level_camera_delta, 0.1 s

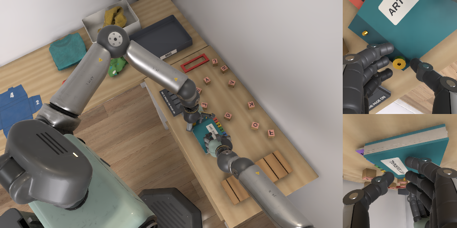R 32 1038 402, -13 74 66, -98 2 -21, 16, tips 0 -18 145, 23 16 147, 0 16 146, -23 16 147. L -58 1049 487, 0 100 1, -40 1 -92, 31, tips 0 25 145, 23 -18 146, 0 -24 147, -23 -18 146. Base. Camera 1892, -14 88 45, 99 15 0

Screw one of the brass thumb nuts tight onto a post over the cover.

R500508499500500499500t500500500i500510504m500500500r500500500 L500500500500491500497t500498500i500498500m500502500r500498500 B500500500
